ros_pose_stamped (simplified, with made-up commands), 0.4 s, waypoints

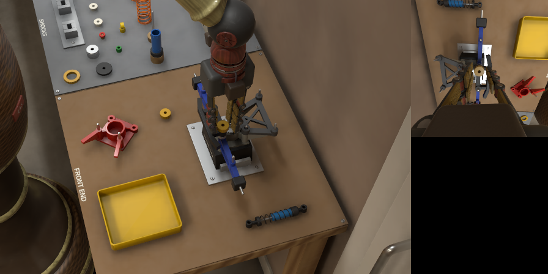R 678 -45 149, 0 0 -100, -85 -52 0, 31. Camera 738 -822 1191, -7 57 -82, 99 15 2
pose: {position: {x: 0.6779, y: -0.0449, z: 0.1488}, orientation: {x: 0.873, y: -0.487, z: -0.001, w: 0.002}}
gripper: {position: 0.0310}

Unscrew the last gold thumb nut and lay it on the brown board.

pose: {position: {x: 0.6774, y: -0.0443, z: 0.1481}, orientation: {x: 0.569, y: -0.822, z: 0.002, w: 0.002}}
